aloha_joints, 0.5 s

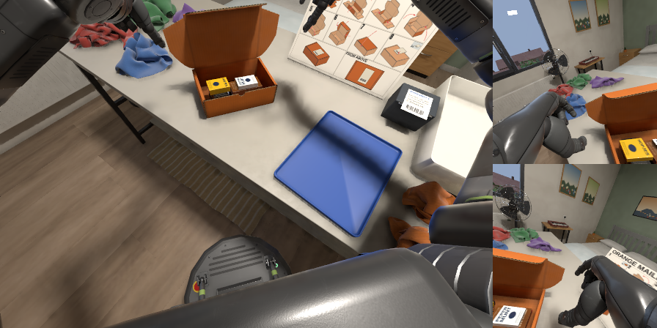R joints 108 59 -81 88 75 -52 49, 665 -302 1030, 31 35 -88, 95 -17 27, 53, tips 15 -1 124, 15 90 126, 6 44 74, -10 40 66, -21 39 59. L joints 96 28 -64 103 39 -92 89, 620 76 1029, 38 -27 -89, -89 -37 -27, 26, tips 15 -18 124, 15 -75 125, 6 -43 74, -10 -40 66, -22 -39 59. Torso joints 182. Base. Camera 145 -18 1244, 45 -14 -88, -22 -97 4
[1.677, 0.497, -1.118, 1.796, 0.672, -1.599, 1.546, 0.27, 0.015, -0.018, 0.124, 0.015, -0.075, 0.125, 0.006, -0.043, 0.074, -0.010, -0.040, 0.066, -0.022, -0.039, 0.059, 1.890, 1.025, -1.422, 1.534, 1.307, -0.909, 0.857, 0.55, 0.015, -0.001, 0.124, 0.015, 0.090, 0.126, 0.006, 0.044, 0.074, -0.010, 0.040, 0.066, -0.021, 0.039, 0.059, 0.182, 0.000, 0.000, 0.000]

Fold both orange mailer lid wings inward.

[1.600, 0.520, -1.028, 1.665, 0.721, -1.432, 1.556, 0.27, 0.015, -0.018, 0.124, 0.015, -0.075, 0.125, 0.006, -0.044, 0.074, -0.010, -0.040, 0.065, -0.021, -0.039, 0.059, 1.825, 0.919, -1.362, 1.266, 1.505, -0.884, 0.748, 0.31, 0.015, 0.015, 0.124, 0.015, 0.075, 0.125, 0.006, 0.044, 0.074, -0.010, 0.040, 0.066, -0.021, 0.039, 0.059, 0.184, 0.000, 0.000, 0.000]
